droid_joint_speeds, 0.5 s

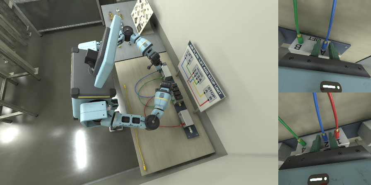R joints 101 22 -83 82 -116 77 -123, 622 -84 61, 34 8 -94, -7 100 6, 28. L joints 117 34 -106 92 -104 64 -114, 604 171 60, 34 -4 -94, -5 100 -6, 28. Torso joints 440. Base. Camera 247 -503 1084, 10 42 -90, 98 -21 1

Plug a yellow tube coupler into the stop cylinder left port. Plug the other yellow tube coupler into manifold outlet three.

[0.05, 0.26, 0.04, 0.41, 0.00, 0.19, 0.34, 0.75, 0.12, 0.06, 0.02, 0.29, -0.02, 0.21, 0.39, 0.75, 0.000, 0.000, 0.000, 0.000]
